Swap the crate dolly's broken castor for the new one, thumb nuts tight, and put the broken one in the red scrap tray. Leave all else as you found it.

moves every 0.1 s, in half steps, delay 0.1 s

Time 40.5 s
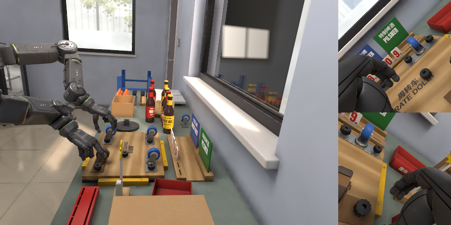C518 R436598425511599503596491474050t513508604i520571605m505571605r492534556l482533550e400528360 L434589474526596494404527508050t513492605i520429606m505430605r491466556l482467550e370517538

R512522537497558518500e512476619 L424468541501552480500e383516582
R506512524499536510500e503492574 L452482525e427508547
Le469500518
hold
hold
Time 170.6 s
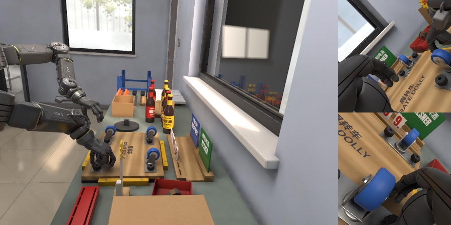C518 R443609435500600500599500511044t515507605i520564606m505564606r492534555l482533550e400534365 L421584480534593485415538537050t513492604i520429605m505429605r492466556l482467550e352520555

R527498486t500509500
R521498477t497508500
R510498469t495507500
R500500464t492505499
R486500467t490500500
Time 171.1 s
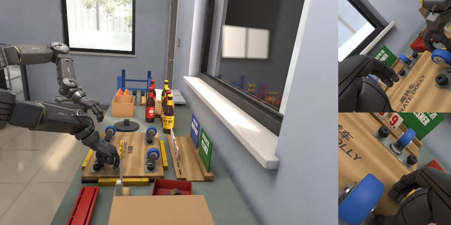C518 R448609433500600500599500510031t521520604i520564606m505564606r492534555l482533550e400534365 L421584481534593485415538537050t513492604i520429605m505429605r492466556l482467550e352520555

R476502471t489496500
R467502484t489490501
R464502496t493486501
R467502512t497485501e503500508
R473500522t501487501
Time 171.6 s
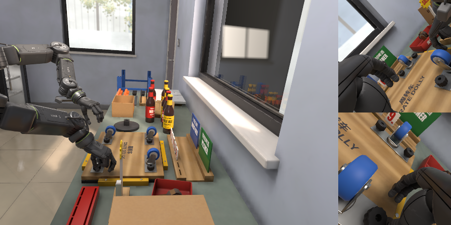C518 R444609429500600500599500510032t506519603i520564606m505564606r492534555l482533550e399534360 L421584480534593485415538538050t513492604i520429605m505429605r492466556l482467550e352520555

R486500529t504491501
R496500530t506495501
R510500527t507500501
R517494521t506503501
R517478513t505506501
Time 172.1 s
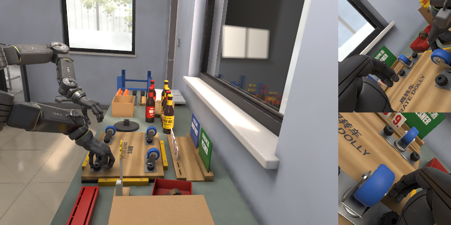C518 R442610434500600500599500511046t511505604i520564606m505564606r492534555l482533550e400534364 L421584480534593485415538537050t513492604i520429605m505429605r492466556l482467550e352520555

R508462503500496500500t503509500
R492466495500472500500t501510500
R477478483500442500500t499509499e489468451
R466492476500422500500t498505499e482468435
R464498474502416500500t498501500e482470443
